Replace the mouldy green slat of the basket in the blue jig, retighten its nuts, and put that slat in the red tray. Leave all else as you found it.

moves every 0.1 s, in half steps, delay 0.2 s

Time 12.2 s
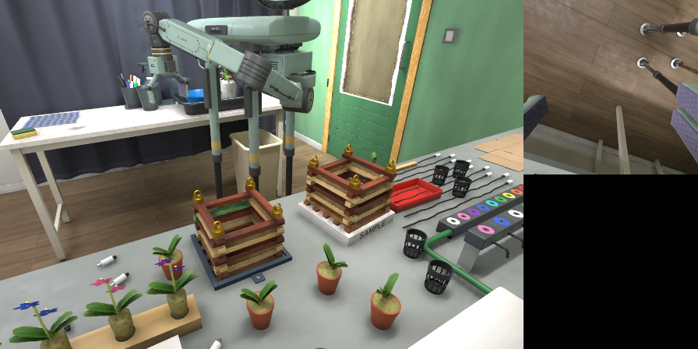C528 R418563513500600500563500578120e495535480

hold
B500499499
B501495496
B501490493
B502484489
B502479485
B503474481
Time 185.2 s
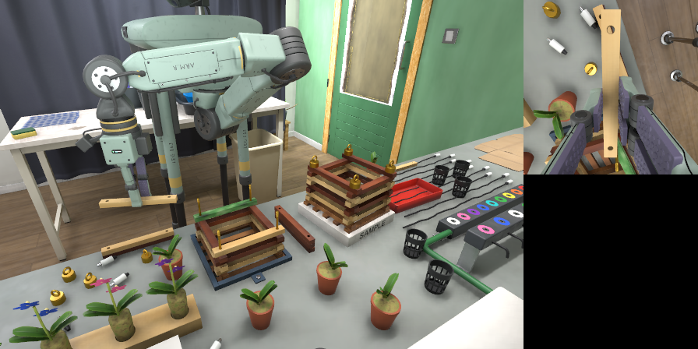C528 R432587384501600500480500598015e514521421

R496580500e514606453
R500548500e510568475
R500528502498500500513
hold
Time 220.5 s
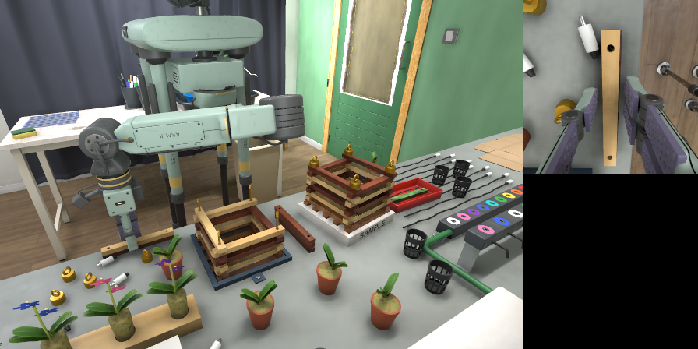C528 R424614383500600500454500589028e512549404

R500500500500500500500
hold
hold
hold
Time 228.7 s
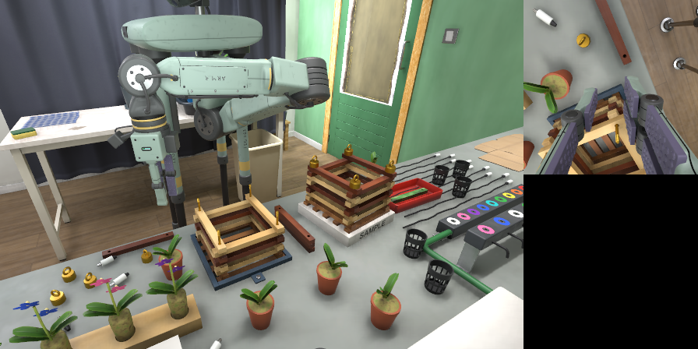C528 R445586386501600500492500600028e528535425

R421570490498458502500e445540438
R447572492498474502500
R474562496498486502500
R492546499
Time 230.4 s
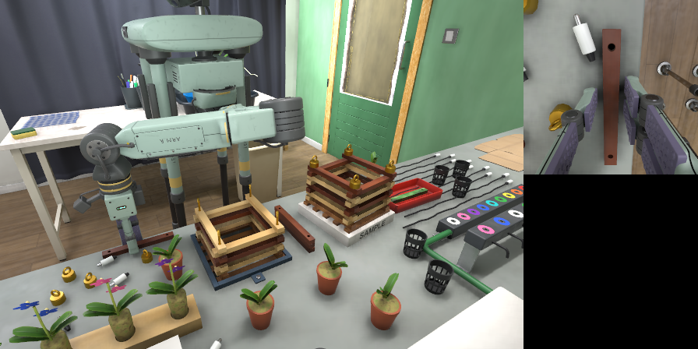C528 R424617384500600500455500589028e512550404

hold
R500500500
hold
hold
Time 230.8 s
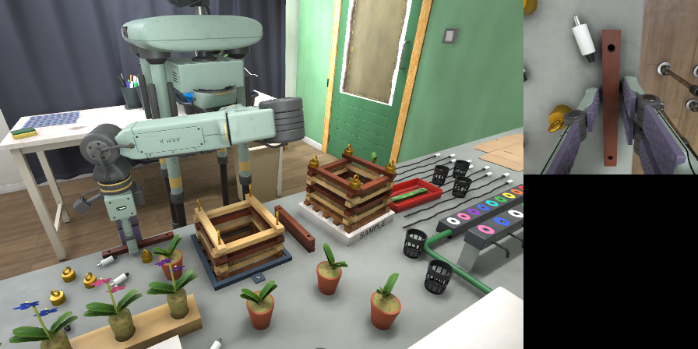C528 R424617384500600500455500589021e512550404

hold
hold
R500500500500500500494
hold
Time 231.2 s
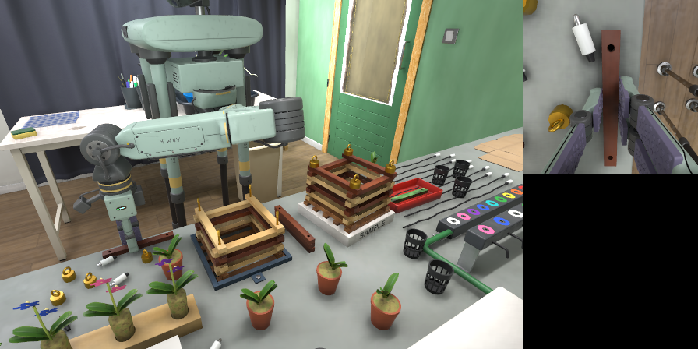C528 R424617384500600500455500589015e512550404

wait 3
R500480500
R500458500
R500432500
R502416500
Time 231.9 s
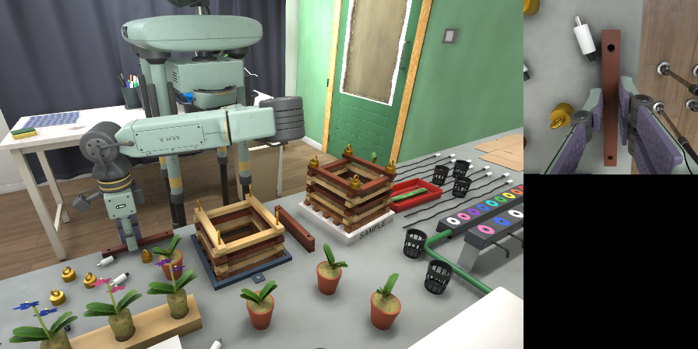C528 R424614384500600500455500589015e512550404

R512394495
R527386492
R553392486
R579406480
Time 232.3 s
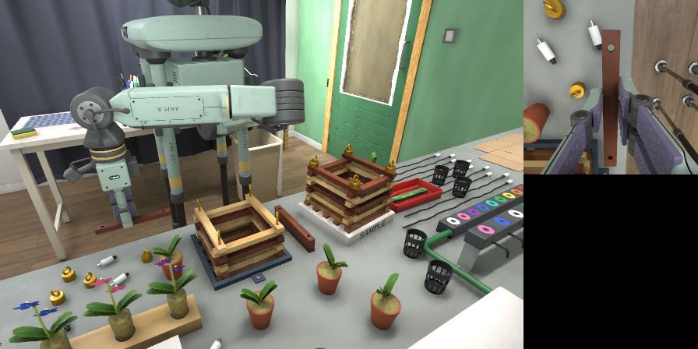C528 R425596383500600500455500589015e512542407

R600432472
R614452469e558510548
R624472467502498498500
R626486466
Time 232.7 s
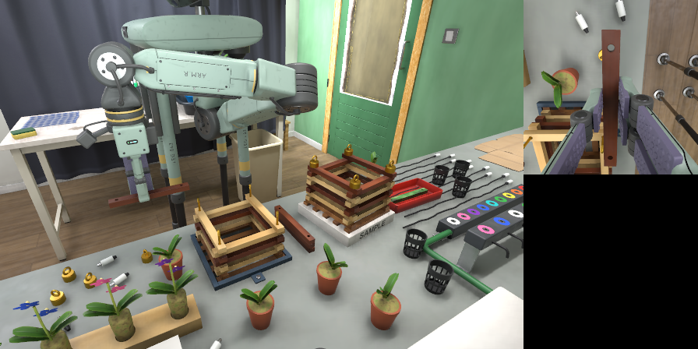C528 R442578379499600500455500589015e520537416

R628496466
R626500468e547500563
R624508469500498498500e541494563
R616514469e534506550
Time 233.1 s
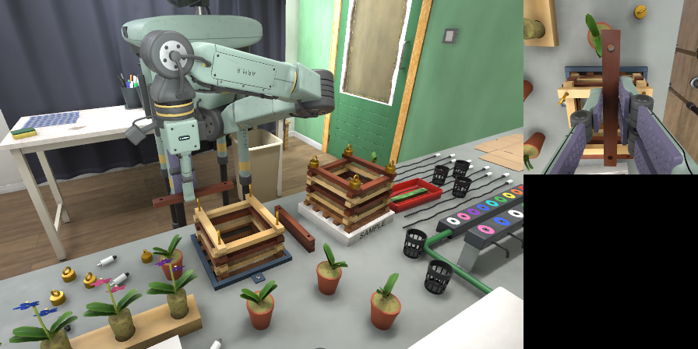C528 R467575372500600501454499589015e532541426

R590528475
R561538483
R531536492
R510524497
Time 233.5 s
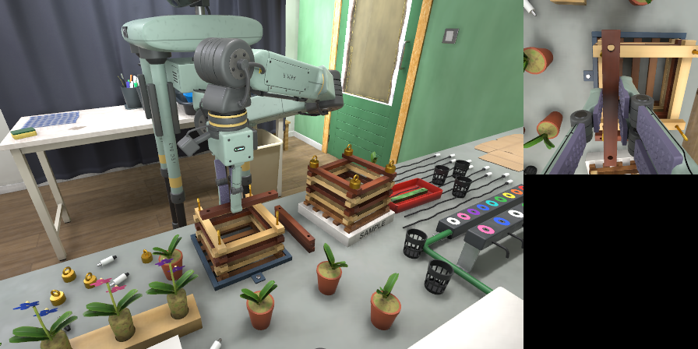C528 R489579367500600501453499588015e539543436

R500512500
hold
hold
R500500500
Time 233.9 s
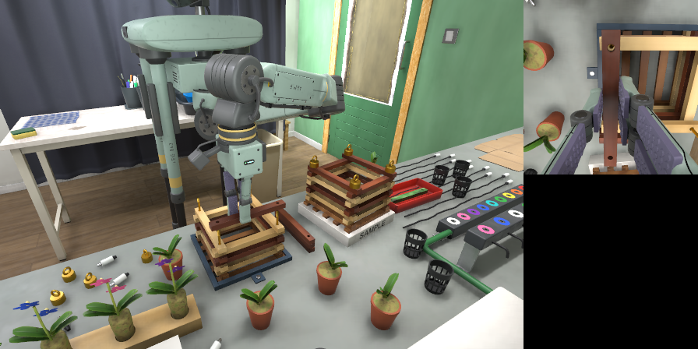C528 R491583366501600500453500588015e541546437

R500504500
R498508500
R498512500
R500512500
R500512500
R500512500
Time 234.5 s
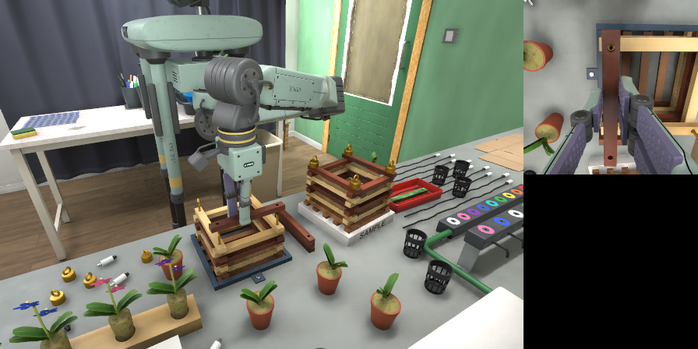C528 R491585366501600500453500588015e541546437

R500512500e502498506
R500510500e503492510
R500510500e501486510
R500510500e499484508
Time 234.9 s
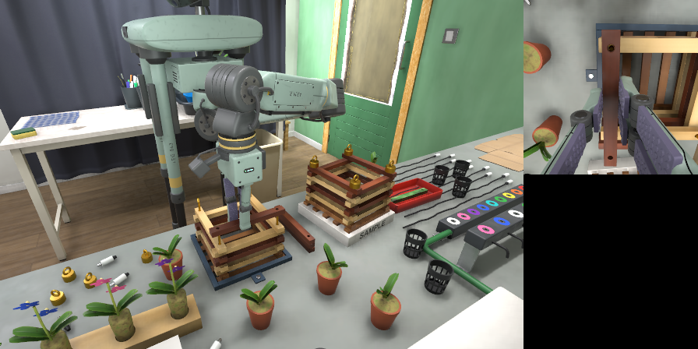C528 R491587366500600500453500588015e542547437

R500510500e501490508
R500510500498500502500e502500504
R500512500
R500512500
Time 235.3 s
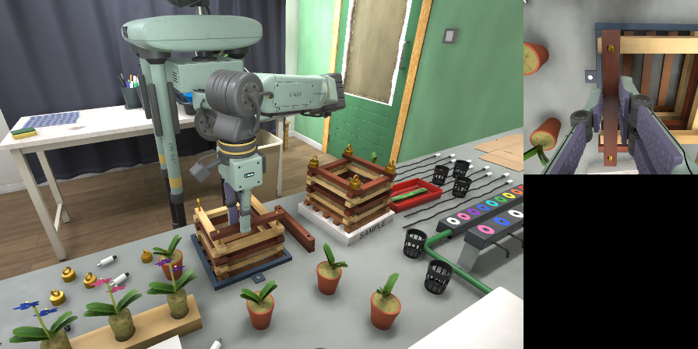C528 R491589366500600500453500588015e542544439

R500512500
R500512500
R500512500
R500510500500500500513
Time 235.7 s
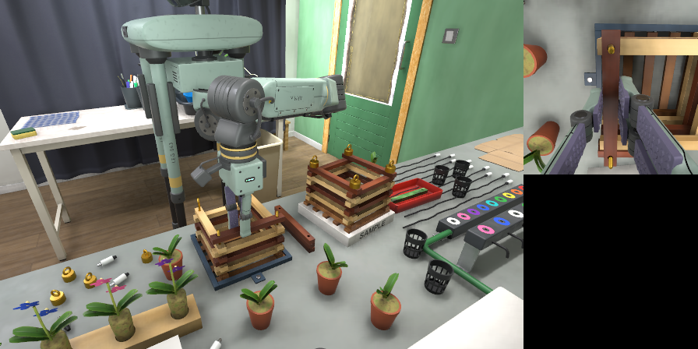C528 R491592366500600500453500588015e542546439

hold
hold
hold
hold
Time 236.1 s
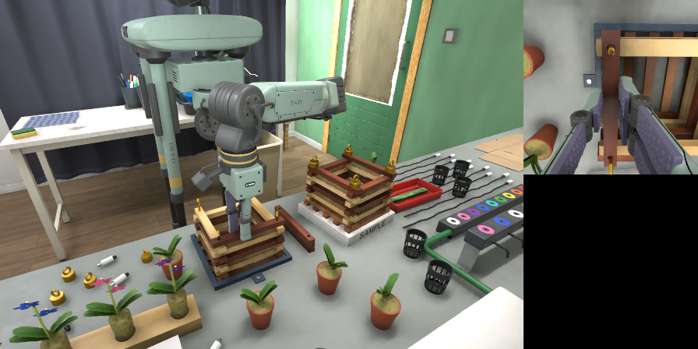C528 R491594366500600500453500588015e543546439

hold
hold
hold
hold
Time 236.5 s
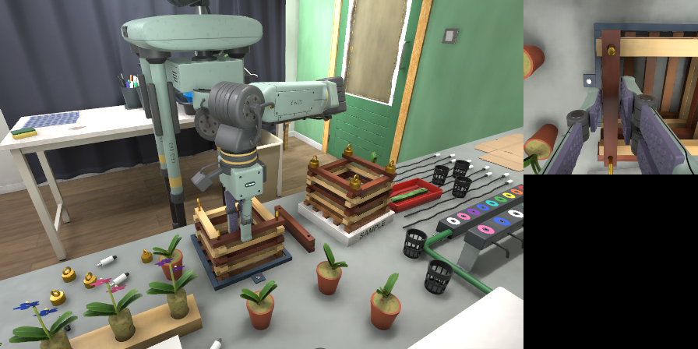C528 R491594366500600500453500588024e543546439

hold
R500482500
R500464500
R500446500
R502440502502498500500
